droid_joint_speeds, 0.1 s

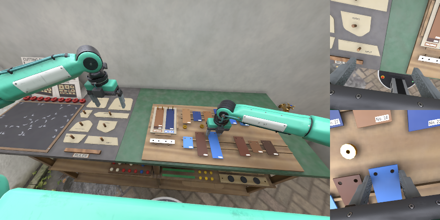R joints 76 51 -96 109 -105 77 60, 528 -245 851, 0 0 -100, 1 -100 0, 53. L joints 91 59 -81 116 95 -99 58, 509 285 1073, 0 0 -100, 0 -100 0, 110. Torso joints 657. Base. Camera 135 6 1449, 69 5 -72, 7 -100 0

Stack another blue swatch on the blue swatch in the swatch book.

[0.05, 0.02, 0.04, 0.04, 0.05, 0.07, 0.00, 0.62, 0.00, 0.00, 0.00, 0.00, 0.00, 0.00, 0.00, 0.00, 0.000, 0.000, 0.000, 0.00]
